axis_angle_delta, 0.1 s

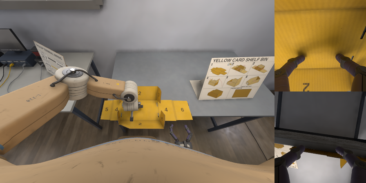R 227 -279 781, 97 -10 -24, 8 99 -10, 70, tips 0 -43 146, 0 43 147. L 354 26 819, 35 -1 -94, 1 100 -1, 69, tips 0 43 146, 0 -43 147. Base. Head 0 57. Camera 82 0 1436, 54 0 -84, 0 -100 0

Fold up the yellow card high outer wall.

right position: 0.0 0.0 0.0; gripper: 7.0; thumb: 0.0 0.0 0.0; index: 0.0 0.0 0.0
left position: -0.2 -0.1 -0.8; rotation: 0.72 0.66 0.22 0.8; gripper: 8.8; thumb: 0.0 0.1 0.0; index: 0.0 -1.6 0.1
base: 0.0 0.0 0.0
